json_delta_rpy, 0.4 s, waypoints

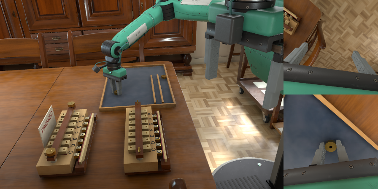R 659 -331 24, 0 0 -100, 65 -76 0, 27. L 483 399 388, 0 0 -100, -33 94 0, 110. Base. Camera 685 733 576, -12 -87 -48, -98 17 -6

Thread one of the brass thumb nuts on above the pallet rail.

{"right": {"position": {"x": -0.5, "y": 13.3, "z": 21.5}, "rotation": {"roll": 0.0, "pitch": 0.1, "yaw": 4.4}, "grip": 0.00}, "left": {"position": {"x": 0.1, "y": -0.2, "z": 0.0}}, "base": {"forward": 0.1, "left": -0.1, "turn_left": 0.0}}
